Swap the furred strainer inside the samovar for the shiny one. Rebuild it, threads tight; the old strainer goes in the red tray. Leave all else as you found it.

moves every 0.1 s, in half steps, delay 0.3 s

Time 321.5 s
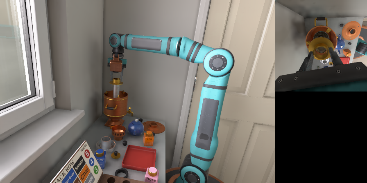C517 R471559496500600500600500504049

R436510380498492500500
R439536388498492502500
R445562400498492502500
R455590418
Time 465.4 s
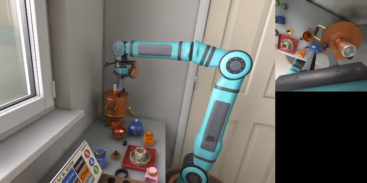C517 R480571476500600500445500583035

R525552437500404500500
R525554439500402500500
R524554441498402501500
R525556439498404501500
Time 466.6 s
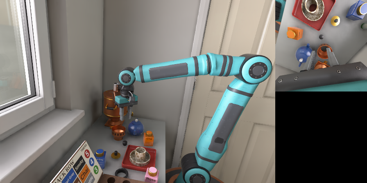C517 R493610443500600501423501436035

hold
hold
hold
R501498499
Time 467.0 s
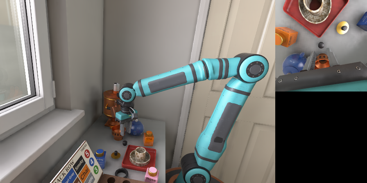C517 R493622441500600500426500433035

R501500499
R501516499
R501536499
R501554499
R501560499
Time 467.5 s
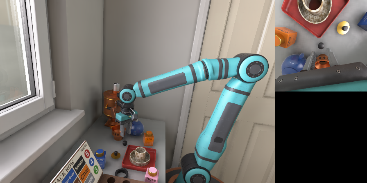C517 R493622441500600500426500433035

R501554499
R501540499
R503522500
hold
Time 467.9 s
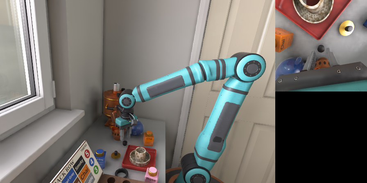C517 R493633441500600500426500433035

hold
R501498499500500500465
R501500499
hold
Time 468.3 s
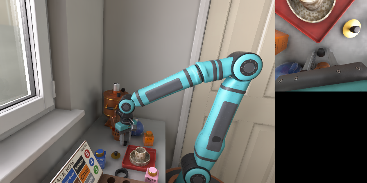C517 R493636441500600500426500433035

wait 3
R501478501
R501450501
R501408501
R500378500500498500500
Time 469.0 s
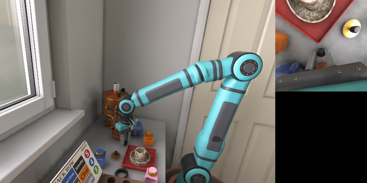C517 R493636441500600500426500433025

R494358503500486500500
R486352509500470500500
R475364518500446500500
R464382526500424500500
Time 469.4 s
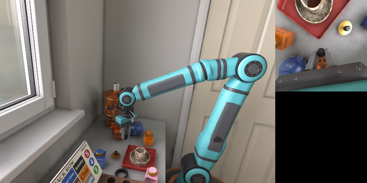C517 R493620441500600500426500432025

R451410535500408497500
R444432542499402498500
R440450546500400500500
R443460549500402500500
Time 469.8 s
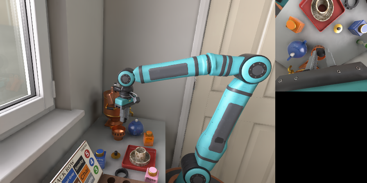C517 R488597444499600500453500412025

R447464548500402500500
R450466548500402500500
R452466550500402502500
R456464553501402503500
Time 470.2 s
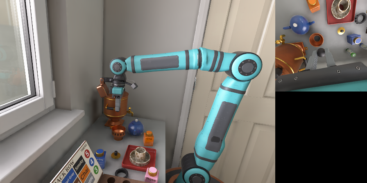C517 R478588452500600500511500401025

R460464554502402501500
R464466556500402500500
R466466557500402500500
R470466560500402500500
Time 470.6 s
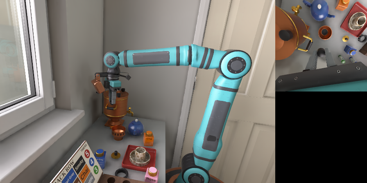C517 R469583461500600500565500424025

R473464564502402499500
R476464568502402499500
R478464572500402500500
R480466577500402500500
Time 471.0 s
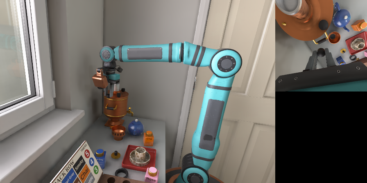C517 R463577471500600499596500473025

R483468587500402500500
R484474593502404500500
R489492589502414501500
R491514576502430501500
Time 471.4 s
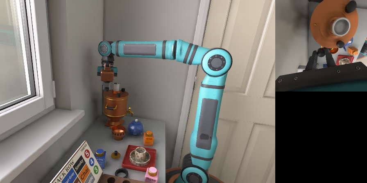C517 R459571484500600499595500532025

R494536549502454501500
R499548524500474500500
R502538506501488499500
R503518500
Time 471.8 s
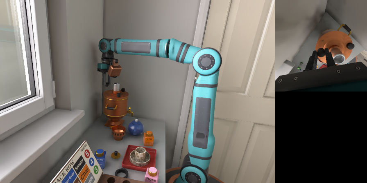C517 R457571499500600500568500573025

hold
hold
hold
R499500498
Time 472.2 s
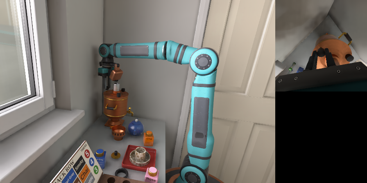C517 R456577501500600500562500578025

R499502498
R499506498
R502508499
R502508499
R502510499
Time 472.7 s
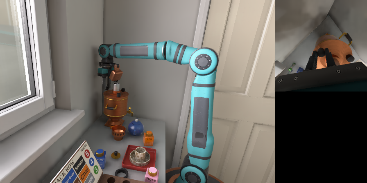C517 R456578501501600500562500578025

R502510499
R502510499
hold
R502504499
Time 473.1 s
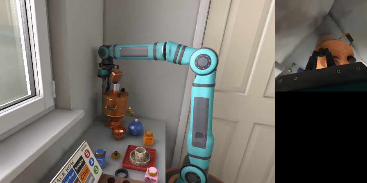C517 R456580501501600500562499578025

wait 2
R502504499498544501500
R502504499498588501500
R501504499500622500500
R501504498500632500500
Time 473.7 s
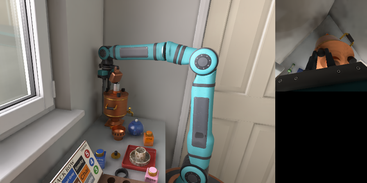C517 R456580501500600500566500575025

R501504498500634500500
R502504499499634502500
R502504498500634502500
R502504498500626500500
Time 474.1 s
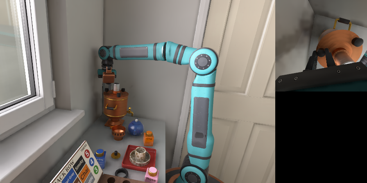C517 R456580501501600500600500509025

R501504497500590500500
R502504499500546500510
hold
hold
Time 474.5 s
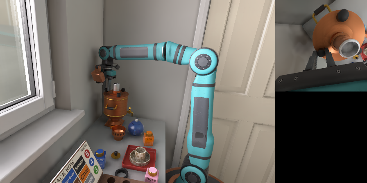C517 R456580501500600500580500441025

hold
R503496497501494502500
R502496499501456502500
R502496499500414500500
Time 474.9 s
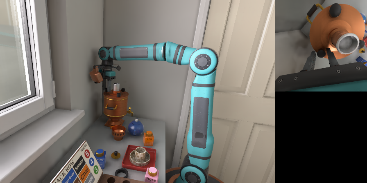C517 R456581501500600500576500436035

R502496499500382500500
R502496499500370500500
R502496499500368500500
R502496500500368500500
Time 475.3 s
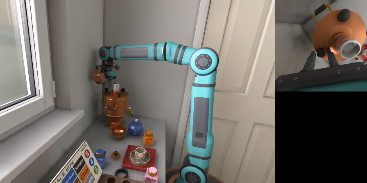C517 R456581501500600500598500481035

R502496500500368500500
R503496499500374500500
R503496499500412500500
R501496498500454500500
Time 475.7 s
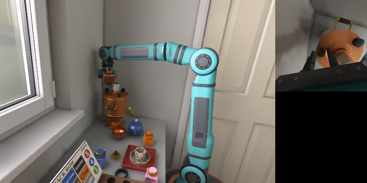C517 R456580501500600500587500549035

hold
R502498499502498499465
hold
R503500500
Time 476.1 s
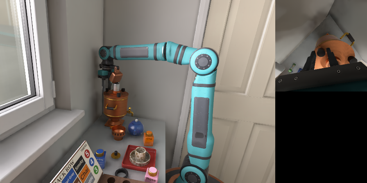C517 R456580500500600500562500579035

hold
R502500499500500500500
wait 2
R502500499500544500500
R502500499500590500500
R501500499500622500500
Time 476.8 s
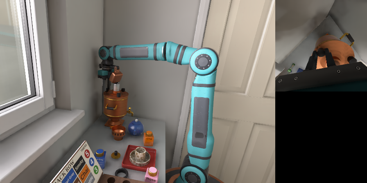C517 R456580501500600500562500578025

R501502498500632500500
R503502499500634500500
R502502499500634500500
R502502500500634500500
